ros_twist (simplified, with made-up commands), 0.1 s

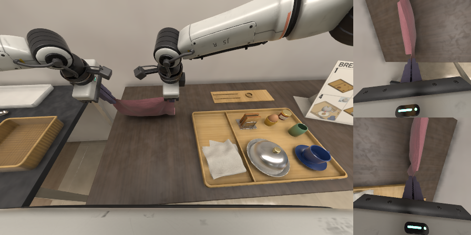R 527 21 1010, 38 1 -93, 93 4 38, 2. L 517 276 1012, 38 2 -93, -93 -4 -38, 2. Base. Head 0 52. Camera 146 0 1361, 62 0 -78, 0 -100 0

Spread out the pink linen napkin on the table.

right_twist: {linear: {x: -0.089, y: -0.003, z: -0.075}, angular: {x: 0.00, y: 0.00, z: 0.00}}
right_gripper: {position: 0.000}
left_twist: {linear: {x: -0.088, y: -0.006, z: -0.074}, angular: {x: 0.00, y: 0.00, z: 0.00}}
left_gripper: {position: 0.000}
cmd_vel: {linear: {x: 0.000, y: 0.000}, angular: {z: 0.00}}
head: {pan: 0.00, tilt: 0.00}
